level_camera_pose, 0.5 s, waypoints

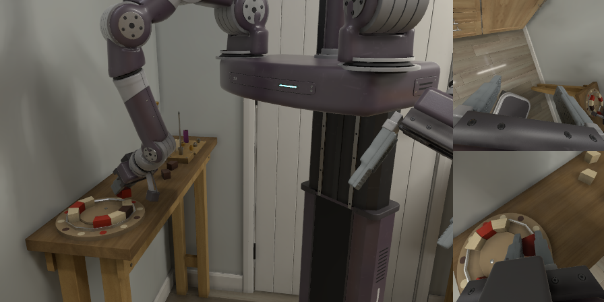R -293 394 946, -59 65 48, 64 0 77, 24. L 188 180 370, -57 81 -15, -69 -37 63, 94. Base. Camera 463, 0 30 95, 100 1 0
R427599486441565548564500577024 L547545342443581485431463563094 B500500500

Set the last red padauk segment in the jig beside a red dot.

R427600487441564549564500577000
